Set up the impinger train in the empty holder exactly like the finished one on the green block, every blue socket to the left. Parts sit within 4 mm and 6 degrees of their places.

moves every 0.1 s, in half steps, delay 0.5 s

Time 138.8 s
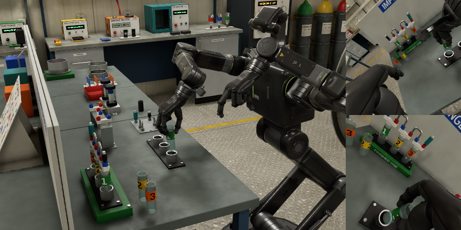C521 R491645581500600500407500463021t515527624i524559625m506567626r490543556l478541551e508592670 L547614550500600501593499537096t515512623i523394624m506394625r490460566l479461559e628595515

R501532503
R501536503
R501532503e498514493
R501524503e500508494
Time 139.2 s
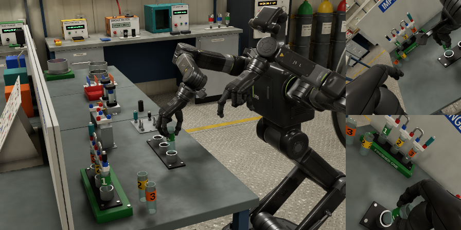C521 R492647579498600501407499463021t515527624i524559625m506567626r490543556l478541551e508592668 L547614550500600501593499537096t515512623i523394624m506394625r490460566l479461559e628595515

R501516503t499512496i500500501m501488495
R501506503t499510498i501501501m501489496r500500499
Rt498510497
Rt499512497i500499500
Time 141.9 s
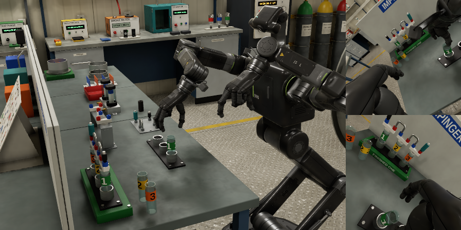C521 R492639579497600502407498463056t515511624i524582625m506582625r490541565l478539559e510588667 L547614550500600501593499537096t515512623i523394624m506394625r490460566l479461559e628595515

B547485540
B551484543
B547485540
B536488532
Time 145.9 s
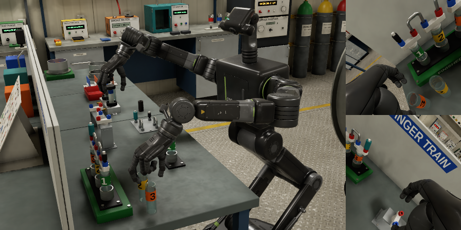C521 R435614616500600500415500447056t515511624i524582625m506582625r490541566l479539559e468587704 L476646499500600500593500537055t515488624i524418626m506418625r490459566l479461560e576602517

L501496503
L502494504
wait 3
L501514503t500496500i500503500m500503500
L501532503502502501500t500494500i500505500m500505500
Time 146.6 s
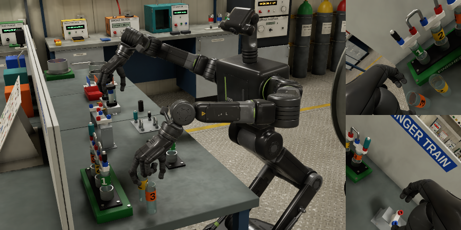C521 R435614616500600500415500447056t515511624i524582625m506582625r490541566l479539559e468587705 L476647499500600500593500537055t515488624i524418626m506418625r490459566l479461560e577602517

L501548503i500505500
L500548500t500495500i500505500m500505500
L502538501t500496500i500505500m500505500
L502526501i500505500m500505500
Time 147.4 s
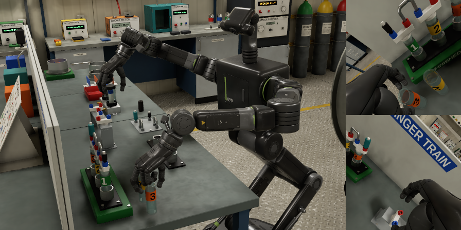C521 R435614616500600500415500447056t515511624i524582625m506582625r490541566l479539559e468587705 L476655499500600500593500536043t515482624i524424626m506424625r490459566l479461560e577606516

Lt500496500i500506500m500505500
Lt499500500i500501500m500505500
L502490501m500505500
L502482504t500492499i499505499m500502499
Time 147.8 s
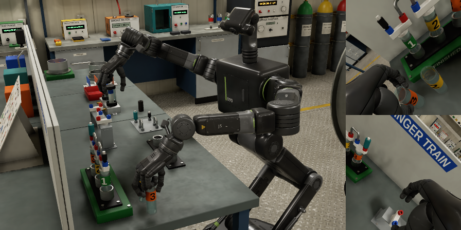C521 R435614616500600500415500447056t515511624i524582625m506582625r490541566l479539559e468587705 L476658499500600500593500536032t515478624i524431626m506430625r490459566l479461560e577608516

L509466512t501485497i499508498m499504498r500500497l500500497
L517458529t501487497i499506498m500502498l501500497e513474498
L534452556t501487497i499507498m500504498r500500497
L547454583t502486497i499508498m500506498r500500497l501499498
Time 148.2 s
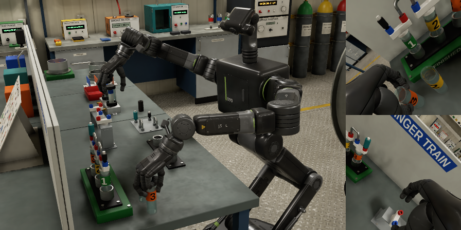C521 R435614616500600500415500447056t515511624i524582625m506582625r490541566l479539559e468587705 L476658499500600500593500536027t515477625i524434626m507435626r490459566l479461560e577608516

L558464601t502485496i499510497m500507497l501499498
L558472608t502483496m499508497r500500497l500500498
L557478613t502482495i498510497r500500497l500500498e533478499
L555482616l500500498
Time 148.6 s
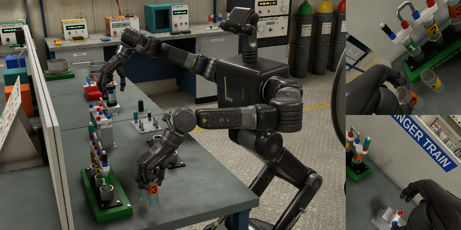C521 R435614616500600500415500447056t515511624i524582625m506582625r490541566l479539559e468587705 L478651504500600500593500536025t515475624i524435626m506435625r490460563l479461557e580603515

L554484615m500507497r500499497l500499498
L551484620
L548488621
L542492622r499499499l500499499
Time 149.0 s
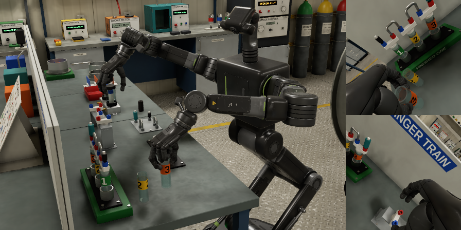C521 R435614616500600500415500447056t515511624i524582625m506582625r490541566l479539559e468587705 L488646521499600500593501536024t515475624i525436625m506436625r490460560l479460555e588601514

L538492622e459464517
L530492624
L522494624t501483495r500499499l500500499
L516498627
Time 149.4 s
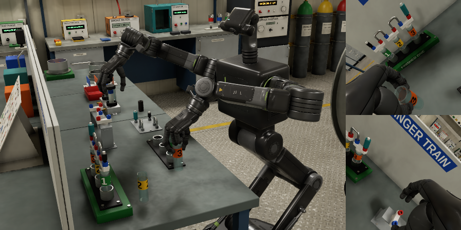C521 R435614616500600500415500447056t515511624i524582625m506582625r490541566l479539559e468587705 L499643546499600500593501536024t516475624i524436626m506436625r490459557l479459552e591596515

L504498627
L491498626e389462570
L472498621e388464584
L456498618e392470591
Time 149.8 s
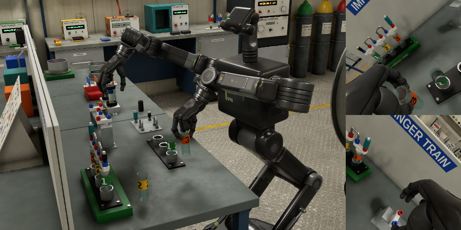C521 R435614616500600500415500447056t515511624i524582625m506582625r490541566l479539559e468587705 L504642567499600500593501536024t516475624i524436626m506436625r490458557l478458552e584591517

L435500606
L422504593
L410506574
L408508558
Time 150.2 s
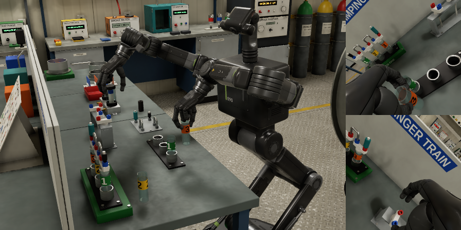C521 R435614616500600500415500447056t515511624i524582625m506582625r490541566l479539559e468587705 L503642594500600500593500536024t515475624i524436626m506436625r490457556l478458551e560583531

L421510536
L445512520e473510537
L472508507e488506516
hold
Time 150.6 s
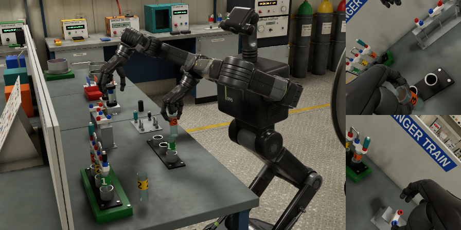C521 R435614617500600500415500447056t515511624i524582625m506582625r490541566l479539559e468587705 L489643613501600500593499536024t515475624i524436626m506436625r490457556l478458551e542582549

hold
hold
hold
hold
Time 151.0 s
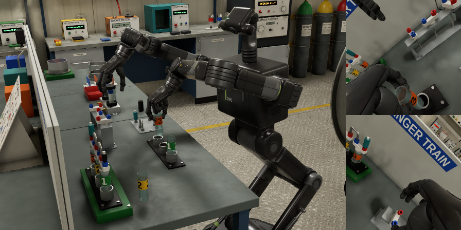C521 R435614616500600500415500447056t515511624i524582625m506582625r490541566l479539559e468587705 L476645618501600500593499536024t515475624i524436626m506436625r490457556l478458551e535584557

hold
L504498498
hold
L504498498
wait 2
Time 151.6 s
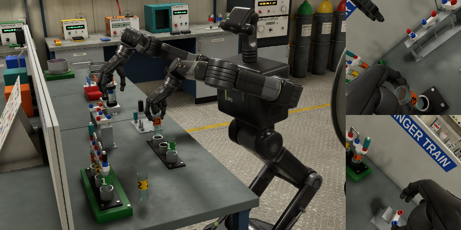C521 R435614616500600500415500447056t515511624i524582625m506582625r490541566l479539559e468587705 L476645618500600500593500536024t515475624i524436626m506436625r490457556l478458551e535585556

L504506498509500505500
L503516495515500509500
L503530495
L502536497
L503538499502500501500
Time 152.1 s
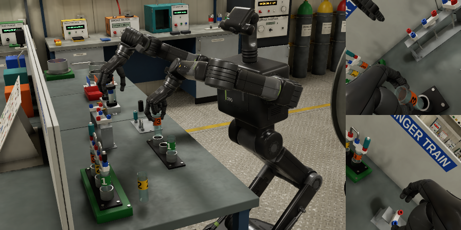C521 R435614616500600500415500447056t515511624i524582625m506582625r490541566l479539559e468587705 L476645618500600500593500536024t515475624i524436626m506436625r490457556l478458551e536585556

L503534499
L503526499
L503516499
L503508499
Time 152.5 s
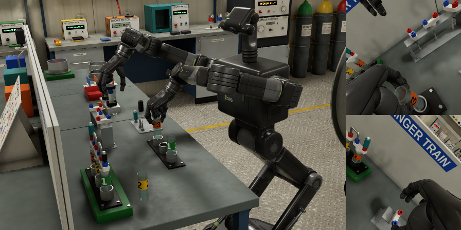C521 R435614616500600500415500447056t515511624i524582625m506582625r490541566l479539559e468587705 L476650617496600507593501536024t515475624i524436626m506436625r490457556l478458551e536589552

Lt500483496i498510497m500506498
hold
hold
L504502498t500491498i499505499m500503499
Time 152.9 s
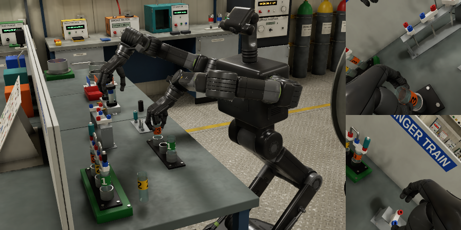C521 R435614617500600500415500447056t515511624i524582625m506582625r490541566l479539559e468587705 L476656618496600508593501536024t515475624i524436626m506436625r490457556l478458551e535592552

L504498498t501500500i501500500m500501500
Lt500501500i500499500m500499500
Lt500501500i500498500m500498500
L503490499t500501500i500498500m500497500e501488506
L503478499t500502500i500497500m500497500
L503460499t500508500i500490500m500490500r500500503l500501503
L503448495t500513500i500485500m500485500r500501504
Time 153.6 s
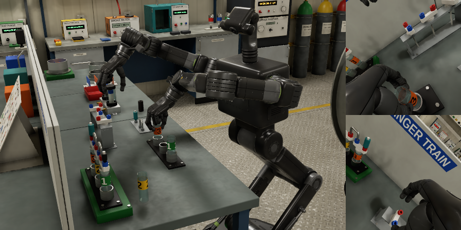C521 R435614616500600500415500447056t515511624i524582625m506582625r490541566l479539559e468587705 L476656618496600508593501536025t515476624i524435626m506436625r490457556l478458551e535593552

L503450480498500499500t500510500r500502507l501502506
L499460460t500505500
L496472427r500500503l500500503
L495478401498500499500r500500502l500500502e550498437
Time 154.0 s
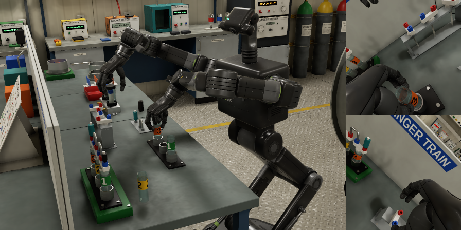C521 R435614616500600500415500447056t515511624i524582625m506582625r490541566l479539559e468587705 L476654618496600508593501536030t516478624i524433626m506433625r490457556l478458551e535591552

L495484382r500500502e558502432
L494488376497500498500e559508435
L494492376r500500502l501500501e559516438
L493494378e558518444
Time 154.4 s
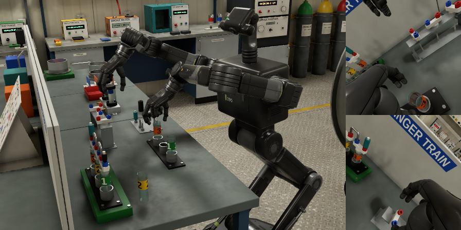C521 R435614617500600500415500447056t515511624i524582625m506582625r490541566l479539559e468587705 L476646614496600507593501536056t515489624i524418626m506419625r490459563l478461556e538587550

L492496375497498501500e555516452
L494496376l500500501e554514458
L494498376497500498500
L494498376
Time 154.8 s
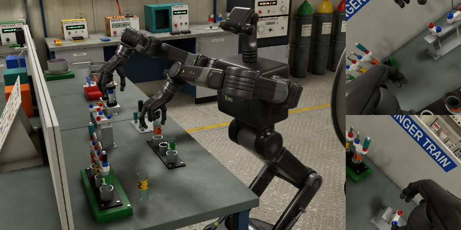C521 R435614616500600500415500447056t515511624i524582625m506582625r490541566l479539559e468587705 L474643594497600506593501536056t515489624i524418626m506418625r490459565l478461558e549588537

L492500375497500498500
L493500378
L493500378
L494504379497500501500e518518485
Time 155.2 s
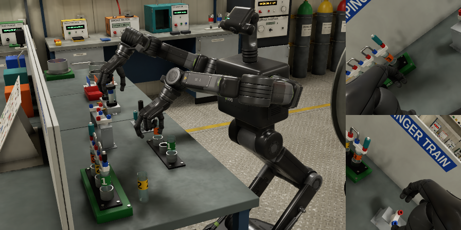C521 R435614616500600500415500447056t515511624i524582625m506582625r490541566l479539559e468587705 L473642570497600504593501537056t515489624i524418626m506418625r490459566l479461559e560591528

L492506383496500500500e512514491
R502498501 L494510391e506514494
L496516415
L498516442497500501500
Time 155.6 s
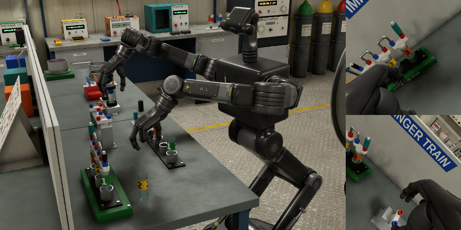C521 R435614616500600500415500447056t515511624i524582625m506582625r490541566l479539559e468587705 L471643546499600503593500537056t515489624i524418626m506418625r490459566l478461560e568595522

L499510471
hold
L502498501
hold
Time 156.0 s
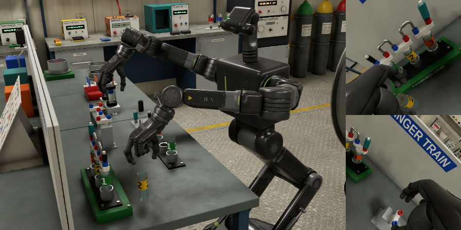C521 R435614616500600500415500447056t515511624i524582625m506582625r490541566l479539559e468587705 L469645520500600501593500536056t515489624i524418626m506418625r490459566l478461560e571599519

hold
hold
hold
L501498503
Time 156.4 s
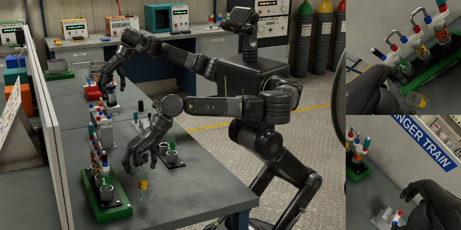C521 R435614616500600500415500447056t515511624i524582625m506582625r490541566l479539559e468587705 L469647515500600501593500536056t515489624i524418626m506418625r490459566l478461560e571601519

hold
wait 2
Rt500503500i500497500m500497500 L502514504t500497500i500502500m500502500
Rt500505500i500495500m500495500 L502530504t500495500i500505500m500505500
Rt500505500i500495500 L503544502
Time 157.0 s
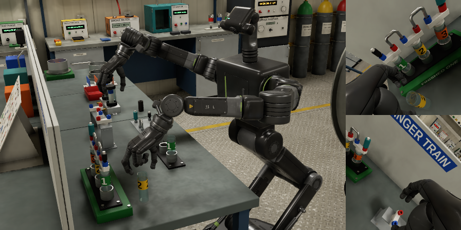C521 R435614616500600500415500447056t515511624i524582625m506582625r490541566l479539559e468587705 L469647515500600500593500536056t515489624i524418626m506418625r490459566l478461560e571601519

Rt500505500i500496500m500495500 L502544501498498499500t499495500i500505500m500505500
Rt500502500i500499500m500499500 L502536501t499496500i500506500m500505500
Rt501508499i500496499m500496499r500500499l500500499 L502526501500500500500t500496500i500506500m500505500
Rt501500500i500499500m501500500r500499501l500499500 L502512501t500496500i500506500m500505500
Rt500506500i500496500m500496500r500500499l500500499 Lt500496500i500506500m500505500
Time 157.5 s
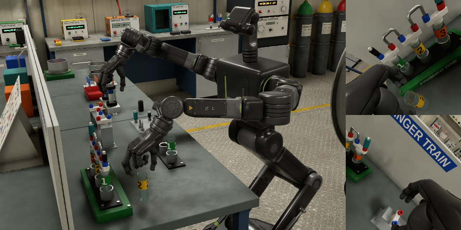C521 R435614616500600500415500447050t515514624i524579625m506579625r490541566l479539559e468587705 L469651515500600500593500536050t516486624i524421626m506421625r490459566l478461560e571603519

Rt500498501i500501501m500500501r500500501l500500501 L502498501t500496500i500506500m500505500
Ri500501500 Lt500495500i500506500m500505500
Lt500495500i500506500m500505500
Rm500501500 L502496501t500498500m500505500
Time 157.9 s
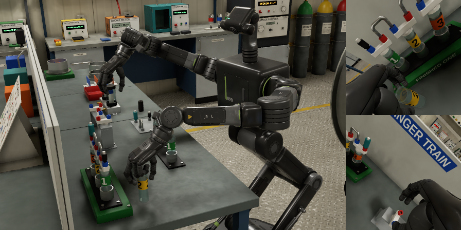C521 R435614616500600500415500447040t515520624i524575625m506575625r490541565l479539559e468587705 L469658515500600500593500537039t515481624i524428626m506427625r490459566l478461560e570606518

L502490501t500500499i499501499m500505500
L501480503t500497499i499503499m501500500
L502466513t501490498i499506498m500501499r500500499l500500499
L502454527t501483497i499509498m500504498r500500497l501500497e494472506
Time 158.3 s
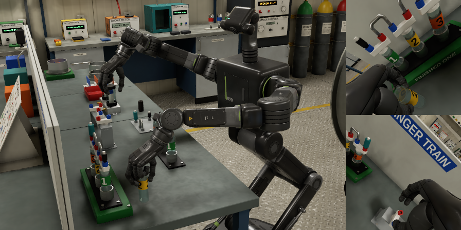C521 R435614616500600500415500447040t515520624i524575626m506574625r490541566l479539560e468587705 L469658515500600500593500537029t515478625i524434626m506433625r490459566l478461560e570606518

L502446558t502479495i499511497m499508497
R500498504500498500500 L503448586t502481495r500500497
R483500513500484500500 L505456611i498512497r500500497l501500498
R460508523500470500500 L506466621m500507497l501500498
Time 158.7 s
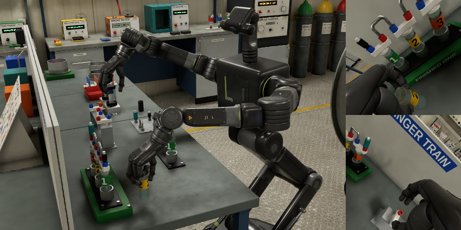C521 R435614616500600500415500447041t515519625i524575625m506575625r490541566l479539560e468587705 L469657515500600500593500537027t515478624i524436626m506437626r490459566l478461560e570605519

R441532532500460500500 L506476624r500500497l500500498e470472522
R436560536500458500500 L507482626r500500497l500500498e468468525
R449588530500456500500 L512486622e464472527
R466596521500456500500 L513488623r500499497l500499498e458472533
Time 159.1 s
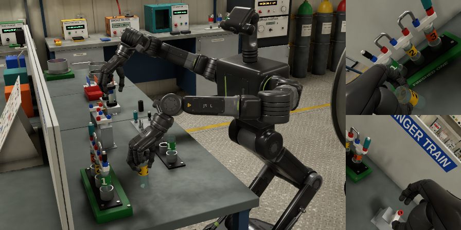C521 R435614616500600500416500446042t515519625i524575625m506575625r490541566l479539560e468588706 L469647527500600500593500537024t514475624i525436626m505437625r490459563l479461557e569598520

R485586509499456502500 L518492624
R495564504499454502500 L521494623
R503534499500440500500 L527496620i498513496r500499498l500499498
R504512498500422500500 L532498616
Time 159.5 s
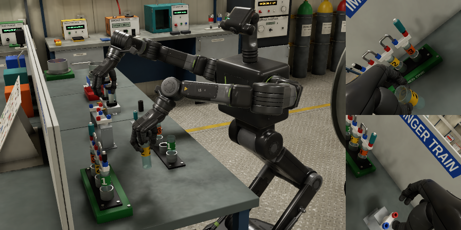C521 R425620621500600500429501429042t515519625i524575625m506575625r490541566l479539560e467594710 L470643548500600500593500537024t514475624i525436626m506437625r490460560l479461555e565594523

R504500498500410500500 L541502612e459474548
R503498499499408502500 L548508602
R503496499499418502500 L547514573
R504496498500430500500e492496432 L539516547
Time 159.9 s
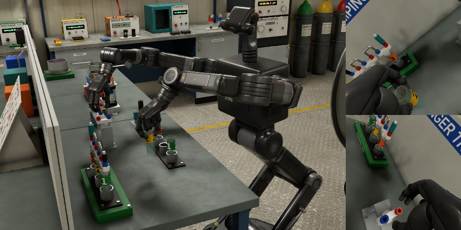C521 R420636624500600500453500412042t515519625i524575625m506575625r490541566l479539560e466604713 L472642572500600500593500537024t514475624i525436626m506437625r490459558l479460553e557589530

R504496498500458500500 L523512519
hold
hold
hold
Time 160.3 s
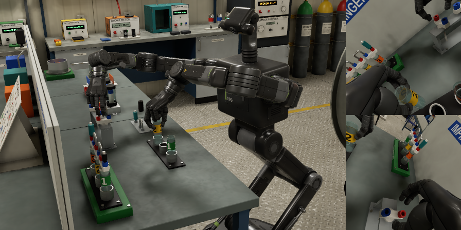C521 R420638624500600500512500401042t515519625i524575625m506575625r490541566l479539560e463608702 L480643596500600500593500537024t514475624i525436626m506437625r490458556l478459551e548585540

L501506498502500501500t503482496r499499500l500499500
L503516495
L503528495
L504534498502500501500
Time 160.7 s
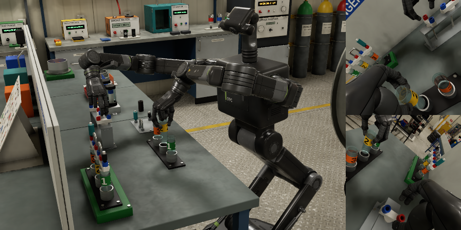C521 R420638624500600500537500407042t515519625i524575625m506575625r490541566l479539560e462607696 L484645599500600500593500537024t514475624i525436626m506437625r490458556l478459551e547585541

R503498499500498500500 L503536499
L503534499
L503524499
L503516499
